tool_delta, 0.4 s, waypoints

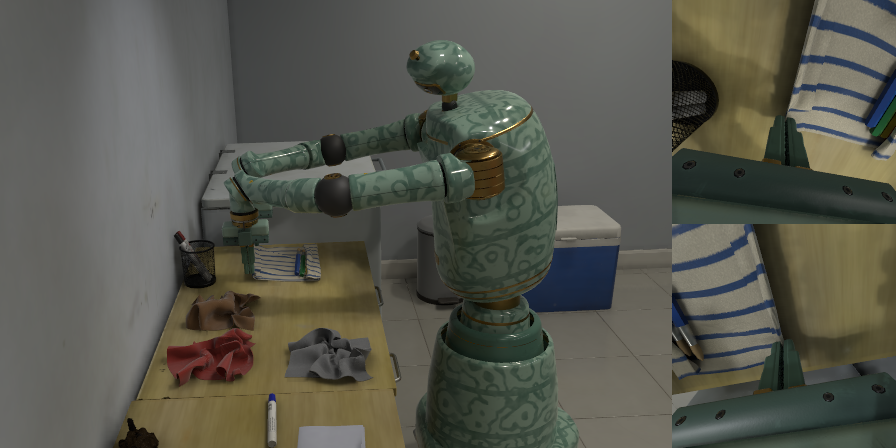R -245 696 1886, 1 100 1, -100 1 -4, 3. L -237 698 1697, 2 100 1, 100 -2 5, 2. Base. Camera 1482, -1 33 94, 100 3 0

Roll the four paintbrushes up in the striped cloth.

R500507519500500500515 L499493518501501500516 B500500500
